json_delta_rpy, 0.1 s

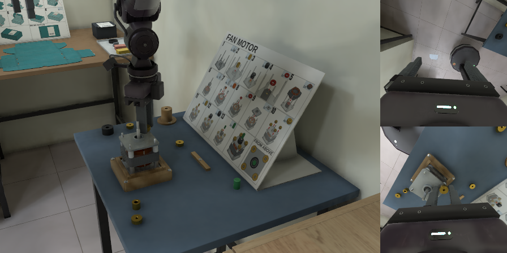R 452 -139 114, 0 0 -100, 85 52 0, 27. L 402 425 309, 0 0 -100, 0 -100 0, 110. Base. Camera -24 -851 546, 58 67 -46, 76 -66 0

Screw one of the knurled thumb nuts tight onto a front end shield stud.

{"right": {"position": {"x": -0.2, "y": -0.4, "z": -0.2}, "rotation": {"roll": -0.1, "pitch": 0.1, "yaw": 11.1}}}
